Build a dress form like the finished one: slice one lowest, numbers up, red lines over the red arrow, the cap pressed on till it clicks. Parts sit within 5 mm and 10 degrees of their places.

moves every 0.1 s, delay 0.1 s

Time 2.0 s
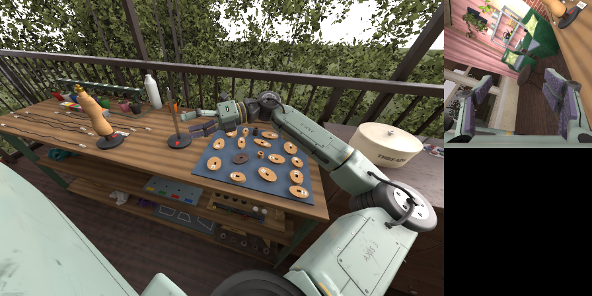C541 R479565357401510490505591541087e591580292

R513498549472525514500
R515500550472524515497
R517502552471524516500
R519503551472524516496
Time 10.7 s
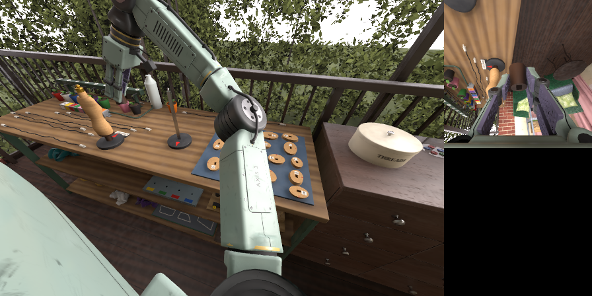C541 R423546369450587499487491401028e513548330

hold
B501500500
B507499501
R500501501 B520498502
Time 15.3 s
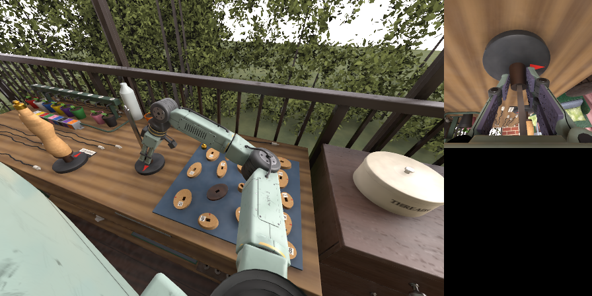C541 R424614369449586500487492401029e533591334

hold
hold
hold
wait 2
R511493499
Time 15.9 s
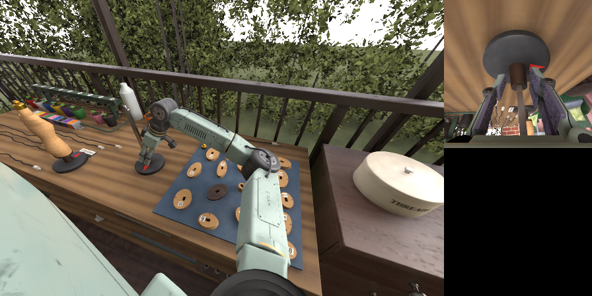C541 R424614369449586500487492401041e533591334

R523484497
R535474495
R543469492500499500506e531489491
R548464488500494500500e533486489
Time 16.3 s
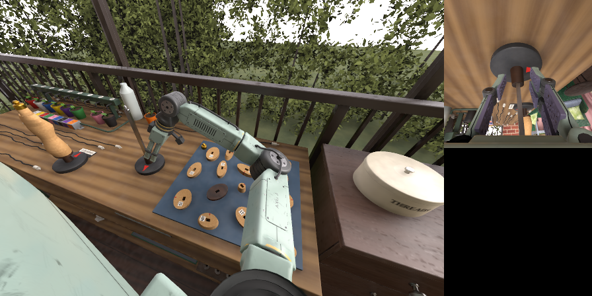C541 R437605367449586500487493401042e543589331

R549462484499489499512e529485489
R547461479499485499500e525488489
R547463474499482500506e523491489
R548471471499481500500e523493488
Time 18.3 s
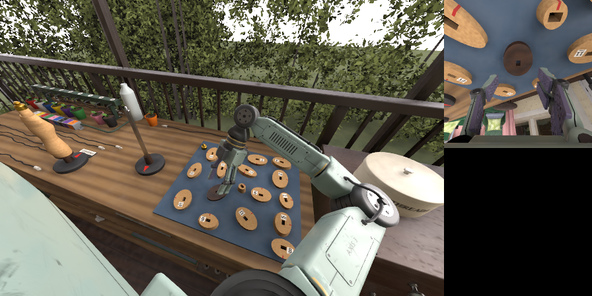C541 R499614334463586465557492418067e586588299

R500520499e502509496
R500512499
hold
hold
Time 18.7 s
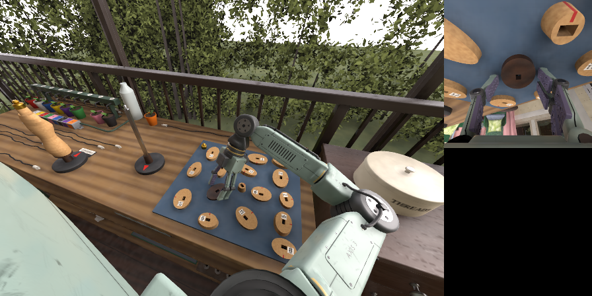C541 R499620333462586465556492418068e587592297

R500500500500500499485
hold
R500500500500500500500
hold
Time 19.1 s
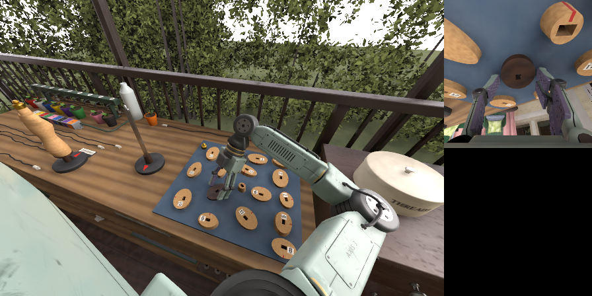C541 R499620333463586465556491418060e587592297

hold
hold
R500500501500500500493
R500500501500500500504
R500500500
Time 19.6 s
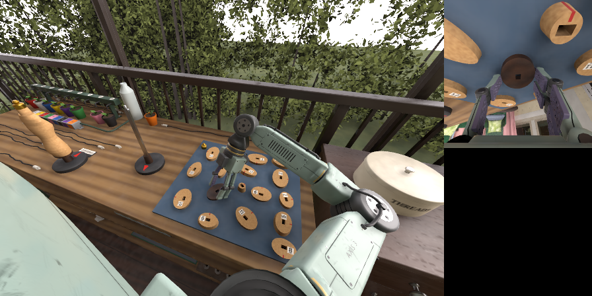C541 R499620334463586465556491418057e587592297

hold
hold
hold
hold
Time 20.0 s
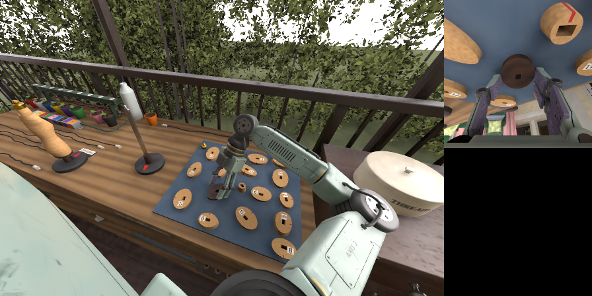C541 R499620334463586465556491418056e587592297

hold
R499488500
R496473502
R489458506500501500500e492473515
R480451509500503500500e487467520
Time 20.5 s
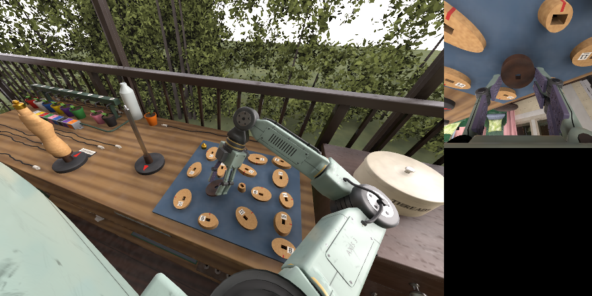C541 R498612334463586466556491418056e586589298

R471448514500507500500
R464449518500511500500e479464523
R460453519500514501500e476462521
R460454519500515501500e475463518
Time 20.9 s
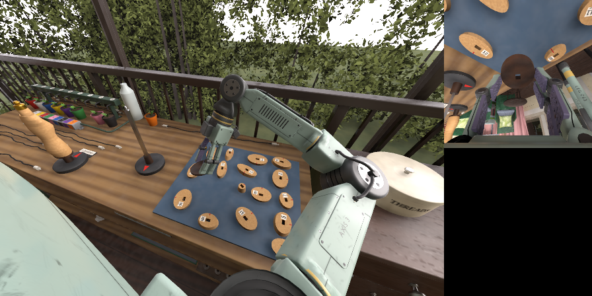C541 R485591340460587470546491412056e578575308

R459452520500516501500e472463517
R460454520500516501500e471463514
R460454520501516501500e468463512
R460454519501515501500e467464509
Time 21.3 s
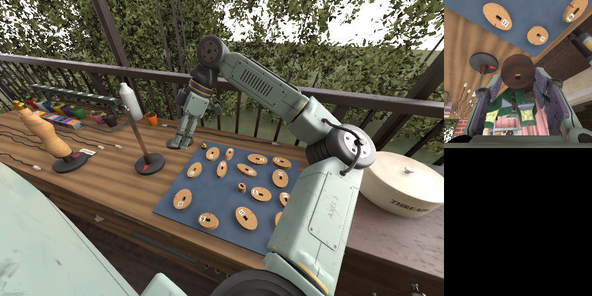C541 R468571349454586480525490404056e566558315

R459452520501515500500e460471513
R459455520500515500500e456479515
R456460522500516501500e452485516
R453466524501515501500e446488516
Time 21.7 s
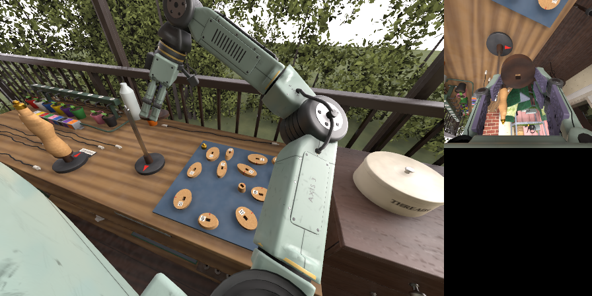C541 R448549358450586491500490400056e544543322

R449477525501512500500e442492514
R450488525501508500500e444492509
R459496521501505500500e455493504
R472500515
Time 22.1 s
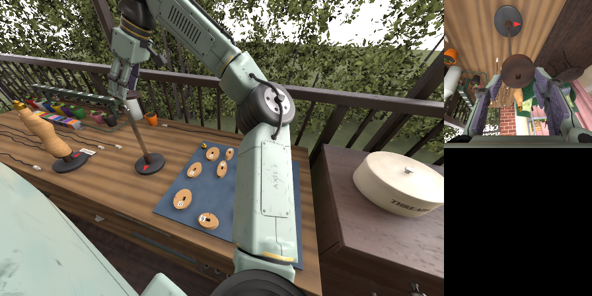C541 R430542367450586497489490401056e525540326

R486501508
R495502504
hold
hold
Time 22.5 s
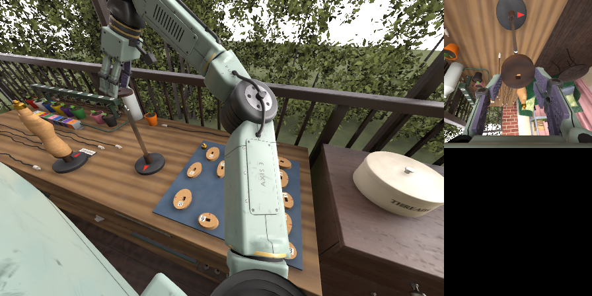C541 R424542369450586499487491401056e516539326

hold
hold
R500511500
R500522500
R500525500
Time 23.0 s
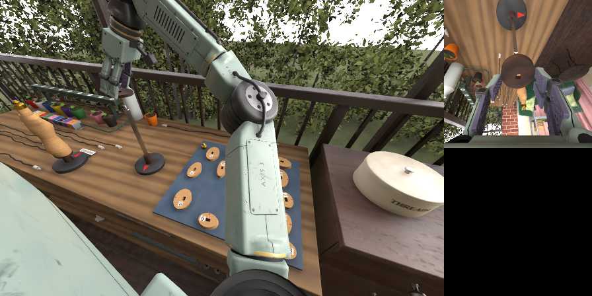C541 R424544369450586499487492401056e517540327

R501521500
R500518499e510507502
R500517500
R500517500
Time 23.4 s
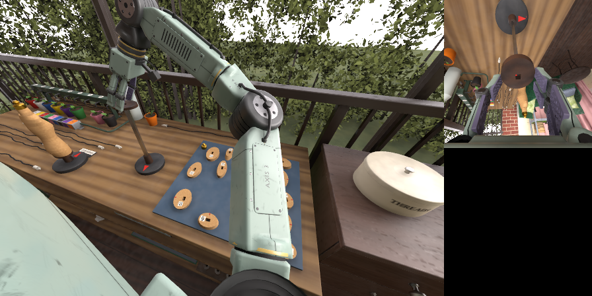C541 R424553369450586499487492401056e522546329

R500522500
R500534500
R501545501e516523505
R500551501e515524505
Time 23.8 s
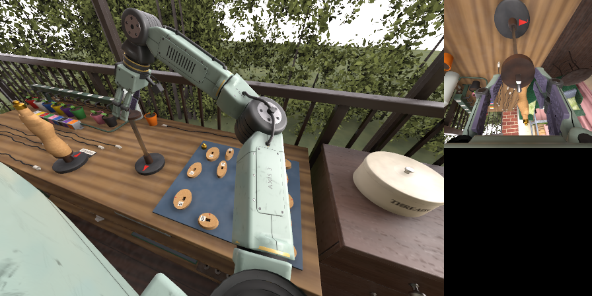C541 R424566369450586499487492401056e527554331

R500550500e515526504
R500551500e513527504
R501552500e512527503
R500550500e510526502
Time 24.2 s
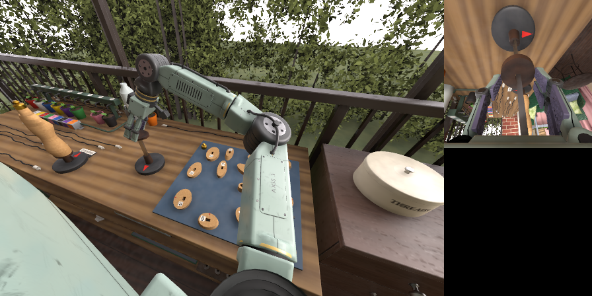C541 R424585369449586499487492401056e532562332

R500547500e509524501
R500537500
R500524499
R500511500
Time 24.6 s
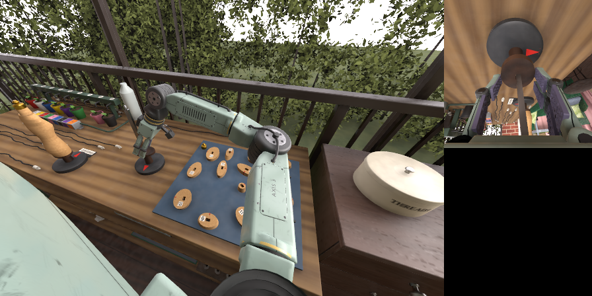C541 R424606369449586499487491401056e535573333

hold
hold
hold
R501500500500500500512
hold
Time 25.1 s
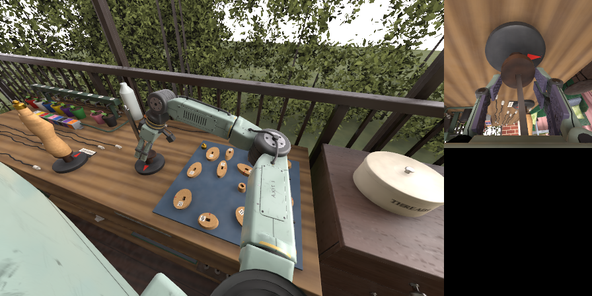C541 R424607369449586499487491401056e535574333

R500500500
hold
hold
hold
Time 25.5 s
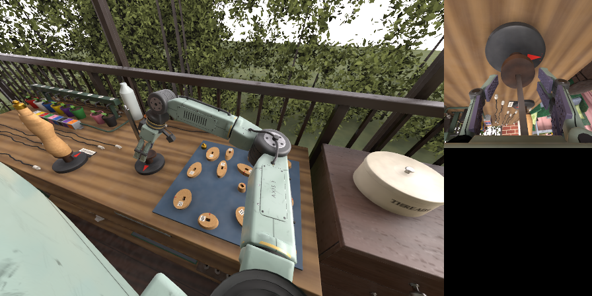C541 R424607369449586499487491401069e535574333

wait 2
R510493499
R522485497
R535476495
R545471495e534487486
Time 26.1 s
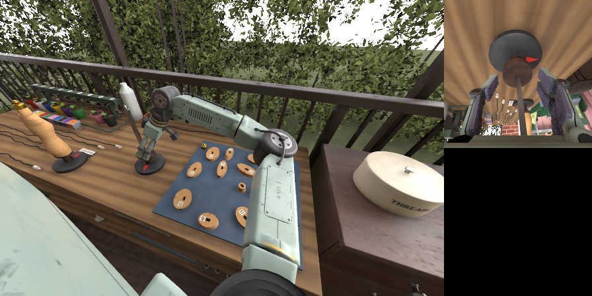C541 R430603368449586499487491401069e539573332

R553475497500501500500
R559482498500502500500
R561493501499502500500e542505477
R562500503499502500500e539507476
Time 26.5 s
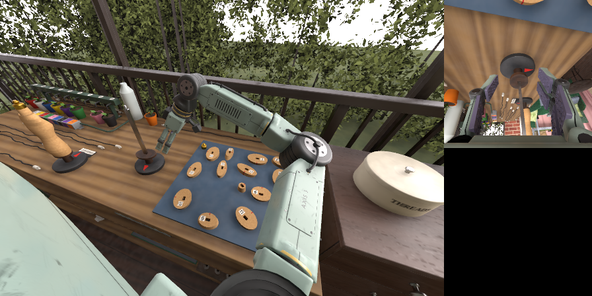C541 R453594367449586501485492401069e556570325

R563504504500503499500e539510473
R562505504500503499500e535512473
R564507505499503500500e533510471
R562507505499503500500
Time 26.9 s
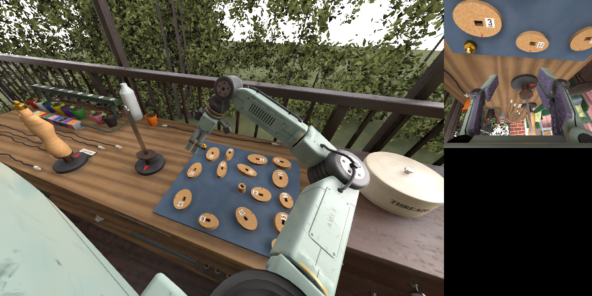C541 R480596369449586503481492402069e573575314

R564506505500503499500
R562505505500503499500
R563506505499503500500e521507475
R562506505499503500500e518505476
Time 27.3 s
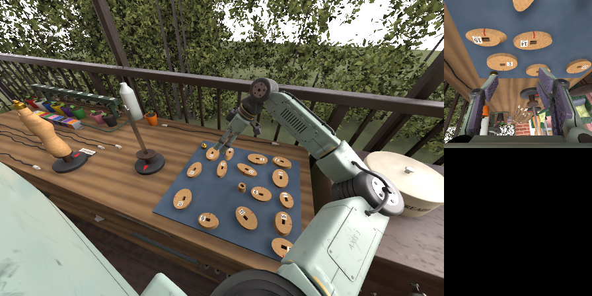C541 R510598372449586505476491403069e586580299

R562506505500503499500e515504477
R560507504500503499500e512505480
R553512504e509507484
R542517503500501500500e506509489
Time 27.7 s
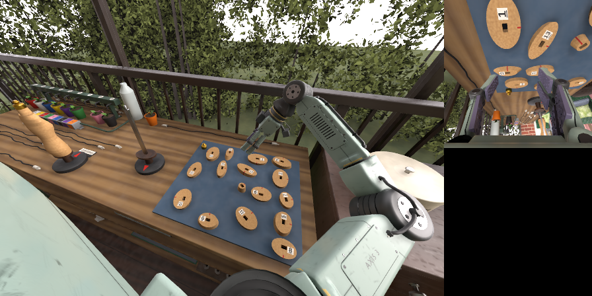C541 R535601374449586507472491404069e592583290

R526522502e504510492
R513523501500501499500
R503515501
hold
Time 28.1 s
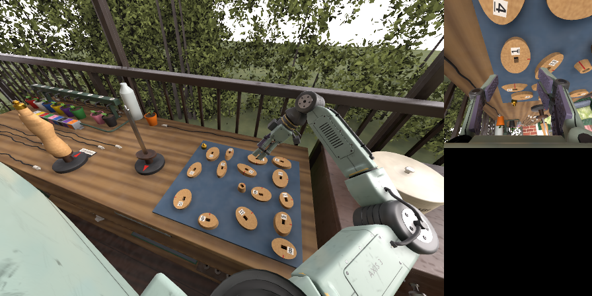C541 R542610374450586507472491405069e593587287

hold
hold
R500500500
R500502500
R501511500500499500500
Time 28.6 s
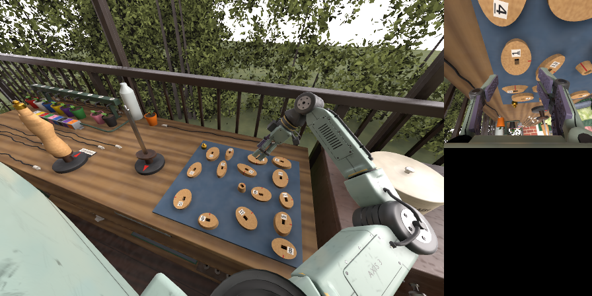C541 R542610374450586507471491405069e593587287

R501520499
R501523499500499500500
R501520500
R500512500
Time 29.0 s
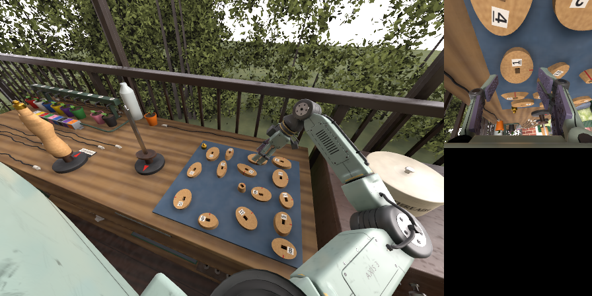C541 R543617374450586506473491404069e593592286

hold
R500500500
R500500500500500500485
hold
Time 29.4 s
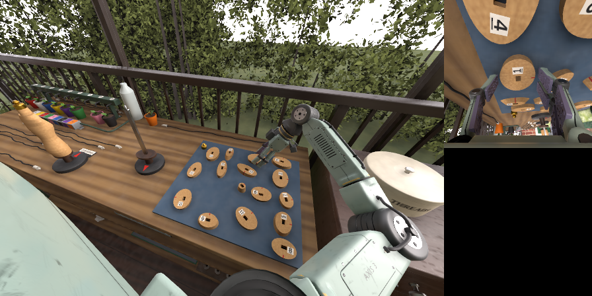C541 R543620374450586506473491404069e593594286

hold
hold
hold
R500500500500500500493
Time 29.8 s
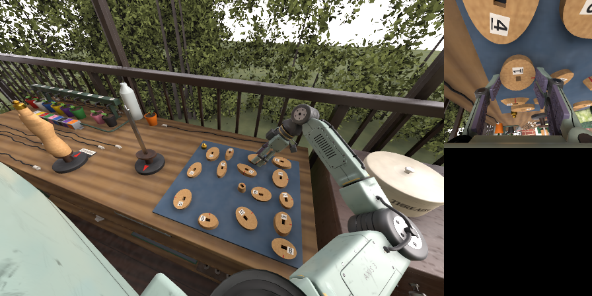C541 R543620374450586506473491404057e593594286

hold
hold
R499487500e501491500
R495473500e500482505
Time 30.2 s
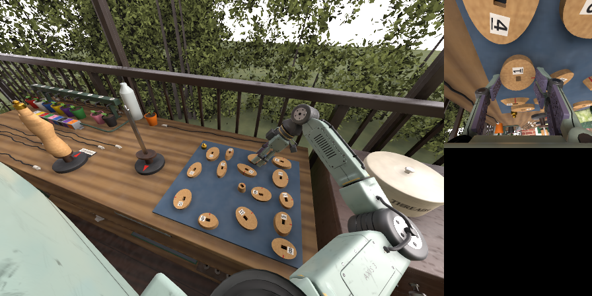C541 R543618374450586506473491404057e593592286

R484459500e498475509
R472454499
R459455499500499500500
R451461498500498500500
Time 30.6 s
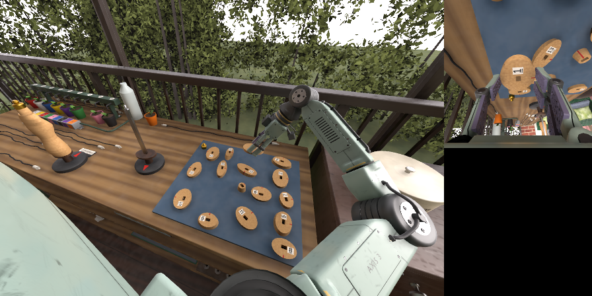C541 R534602374450587506473491404057e592584290

R446463498500498501500e485475523
R446464498500498501500e483474523
R447465499500497501500e480475524
R446464499500497501500
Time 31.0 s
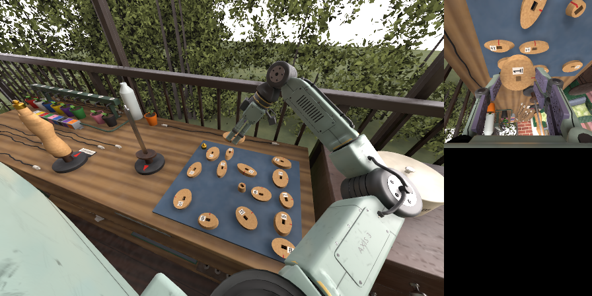C541 R509584373450586504477491403057e583571302

R447465498500498501500
R447464498500498500500
R445464498500497500500e467471523
R445464499e464469521
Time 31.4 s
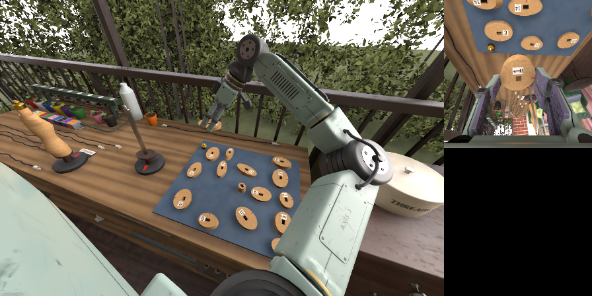C541 R486569372450587502481491402057e570560313

R447465499501498501500e463473519
R448464498501498501500e460474518
R447464498500498501500e456473516
R445465498500498500500e452474513
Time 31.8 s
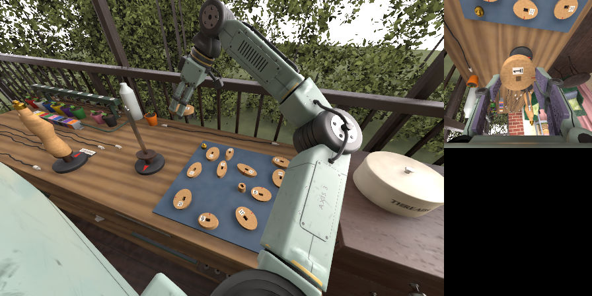C541 R466556371450586501483491402057e557551318

R443470498501498500500e449477511
R441475498501498501500
R442483499e446493512
R443490499500499501500
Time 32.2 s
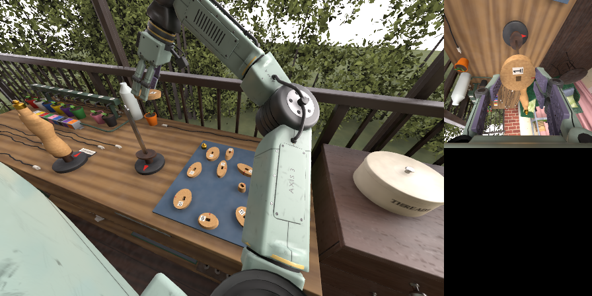C541 R442543370450586499486491401057e535540324

R455497499
R469499499501500500500
R485500500
hold
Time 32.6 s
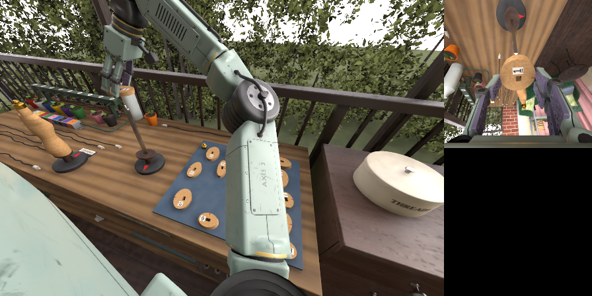C541 R425541369450586499487491401057e517539326

hold
hold
R500511500
R500522500
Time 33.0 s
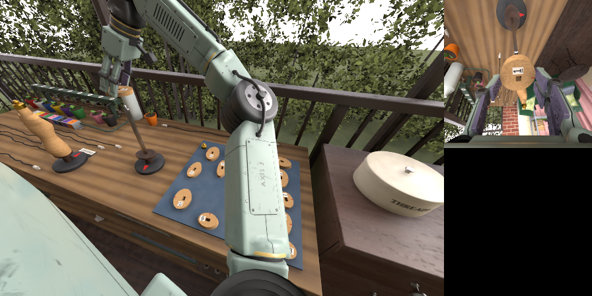C541 R424542369449586499487491401057e516539326

R500526500
R500522500e511510504
R500518499
R500515500
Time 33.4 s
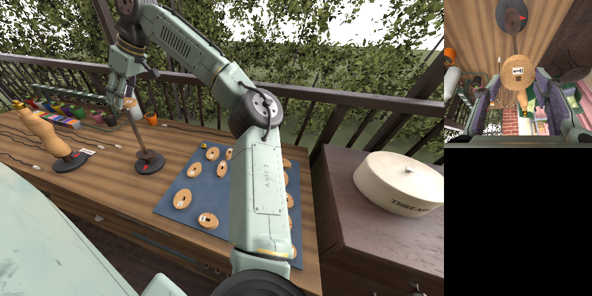C541 R424553369449586499487491401057e522545329

R500517500
R500520500
R500531500
R501542501e515520505
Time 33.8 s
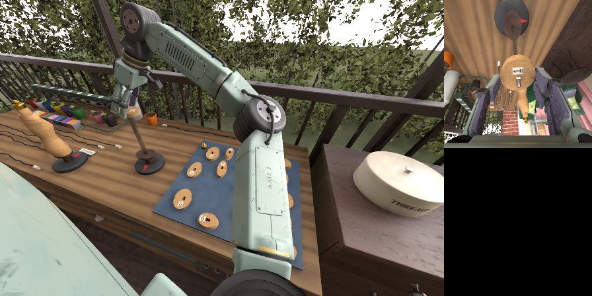C541 R424562369449586499487491401057e525551330

R500549501500499500500e515523505
R500550500e515525504
R500551500e513527504
R501551500e513527503
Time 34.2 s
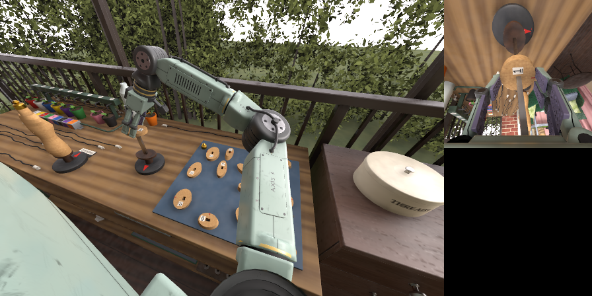C541 R424581369449586499488492401057e530558332

R500548500e511525502
R500546500
R500535500
R500524500
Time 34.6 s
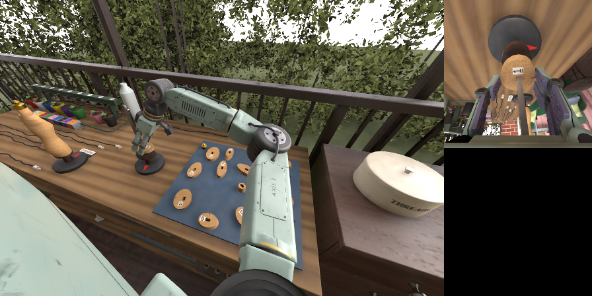C541 R424601369449586499488491401057e534570333

R500512500
hold
hold
R500500500500500500512
